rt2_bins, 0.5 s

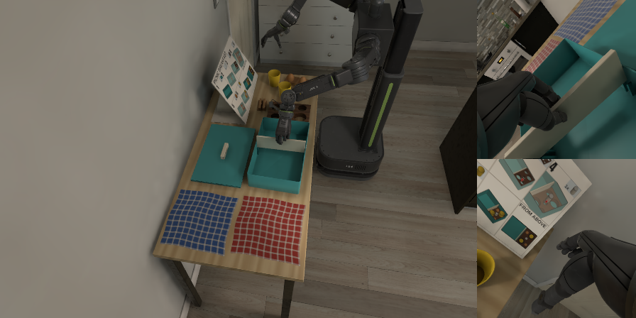R 566 58 189, 0 0 -100, 100 0 0, 81, tips 13 -10 103, 18 89 104, 3 90 105, -11 90 102, -24 88 86. L 437 701 116, -2 4 -100, -11 -99 -3, 2, tips 12 -30 104, 18 -45 105, 5 -44 105, -9 -36 47, -18 -35 43. Base. Camera 341 1705 1229, 18 -61 -77, -98 -20 -7

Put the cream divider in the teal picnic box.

0 128 128 128 128 128 128 0 128 128 128 128 128 128 128 128 128 128 128 128 128 128 128 128 128 123 128 128 128 255 128 128 128 128 128 128 128 128 128 128 128 128 128 128 128 128 128 128
